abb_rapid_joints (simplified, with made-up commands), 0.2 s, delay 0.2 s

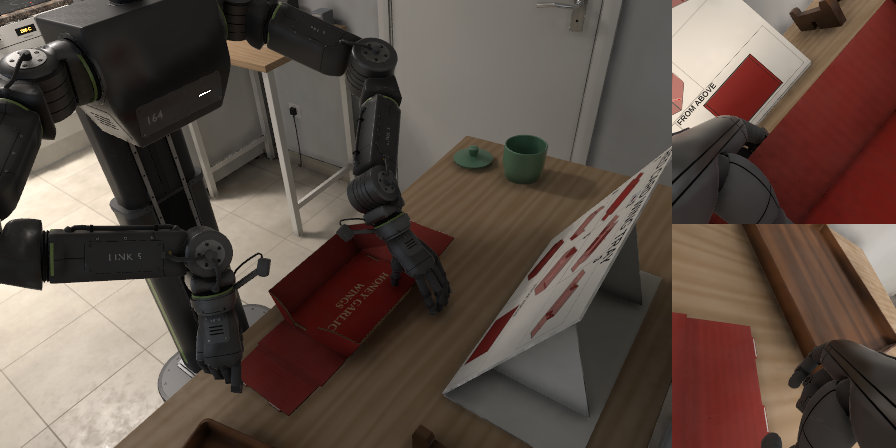R joints 73 52 -103 109 44 -79 115, 477 -249 36, -12 12 -99, 70 -70 -17, 28, tips 13 11 90, 13 68 92, 5 37 62, -8 34 55, -18 33 50. L joints 67 24 -98 79 30 -47 71, 603 49 14, 8 -2 -100, -97 21 -8, 81, tips 11 11 103, 18 -89 104, 3 -90 105, -11 -90 102, -23 -87 86. Torso joints 798. Base. Camera 956 -490 682, -55 57 -61, 77 63 -10
T_ROB_R: MoveAbsJ [73.4,52.1,-103.5,109.3,43.9,-78.6,114.7], v10, fine, tool0;
T_ROB_R: g_MoveTo 28.5;
T_ROB_R: Set_thumb [13.2,11.2,90.4];
T_ROB_R: Set_index [13.1,67.9,91.5];
T_ROB_R: Set_middle [5.1,36.6,62.1];
T_ROB_R: Set_ring [-8.5,33.7,55.1];
T_ROB_R: Set_little [-18.0,32.9,50.0];
T_ROB_L: MoveAbsJ [67.5,23.8,-98.1,79.3,30.0,-47.4,71.1], v10, fine, tool0;
T_ROB_L: g_MoveTo 80.6;
T_ROB_L: Set_thumb [11.4,11.4,102.8];
T_ROB_L: Set_index [17.9,-89.4,104.1];
T_ROB_L: Set_middle [3.5,-89.7,105.5];
T_ROB_L: Set_ring [-10.5,-90.2,102.0];
T_ROB_L: Set_little [-23.4,-87.5,86.0];
Set_torso [797.7];
Set_base [0.0,0.0,0.0];

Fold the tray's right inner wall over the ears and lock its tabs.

T_ROB_R: MoveAbsJ [73.5,52.1,-103.7,109.0,44.1,-78.6,114.9], v10, fine, tool0;
T_ROB_R: g_MoveTo 28.9;
T_ROB_R: Set_thumb [13.1,11.0,90.1];
T_ROB_R: Set_index [12.9,67.9,90.8];
T_ROB_R: Set_middle [5.1,36.6,62.0];
T_ROB_R: Set_little [-17.3,32.9,49.8];
T_ROB_L: MoveAbsJ [66.4,23.7,-98.4,78.8,27.8,-46.7,72.4], v30, fine, tool0;
T_ROB_L: Set_thumb [13.2,10.8,103.2];
T_ROB_L: Set_index [18.1,-88.7,103.9];
T_ROB_L: Set_middle [3.5,-89.9,105.4];
T_ROB_L: Set_ring [-10.4,-89.6,101.7];
T_ROB_L: Set_little [-23.4,-88.1,86.0];
Set_torso [796.5];
Set_base [0.0,0.1,0.0];
